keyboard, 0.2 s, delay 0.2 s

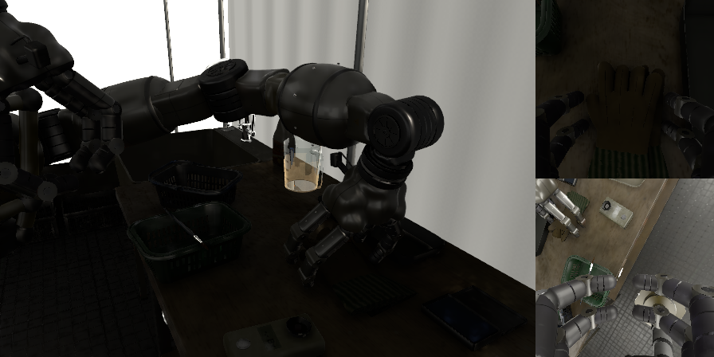R -281 229 555, 32 94 11, -53 28 -80, 25, tips 29 -25 210, 29 25 211, -29 25 211, -29 -25 211. L 143 463 716, -20 91 36, 88 0 47, 149, tips 30 86 235, 29 -89 235, -29 -83 234, -29 87 233. Camera 498, 0 38 93, 100 0 0

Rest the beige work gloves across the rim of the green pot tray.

R> x1 L> d1 r2 s1 i2 j1 x25 thumb 0 -3 0 index 0 2 0 middle 0 2 0 ring 0 -2 0
